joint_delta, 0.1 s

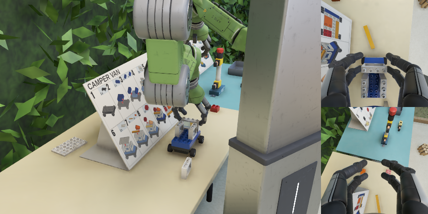R joints -12 -31 62 84 113 115 -79, 499 -234 260, 41 -41 -82, -71 -71 0, 32, tips 18 -24 147, 18 24 147, -18 24 147, -18 -24 146. L joints -47 -44 49 87 159 86 -126, 291 -50 93, 19 -29 -94, -84 -54 0, 51, tips 18 34 146, 18 -34 146, -18 -37 146, -18 36 146. Torso joints 833. Base. Camera -573 688 629, 75 -52 -40, -57 -82 0

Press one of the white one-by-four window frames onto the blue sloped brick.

R500501501499500501499500t500500500i500500500m500500499r500500500 L501503492493506488502501t500500500i500500500m500540487r500461488 B500500500
